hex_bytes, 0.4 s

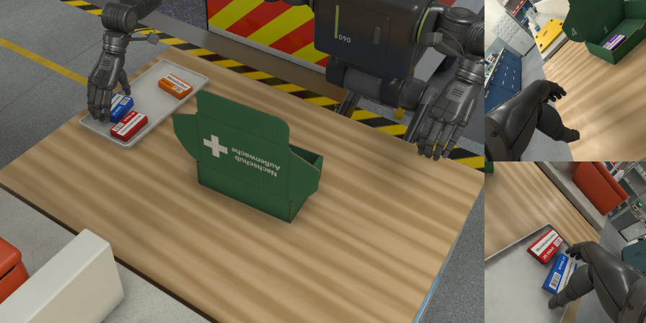R -332 922 1136, 0 100 0, -36 0 -93, 96, tips 15 -13 123, 21 105 124, 4 106 125, -13 106 122, -27 101 104. L 405 800 870, 1 100 0, 64 0 77, 81, tips 14 1 124, 21 -95 125, 4 -95 125, -12 -95 122, -28 -95 107. Base. Camera 953, 0 71 71, 100 0 0

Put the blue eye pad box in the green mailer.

7FC80780280380081B19C7FF87A80880177F80D7FF7BD8047FF7CB80180B797842800800800800800800294800800800800800800800800800800800800800800800800800800
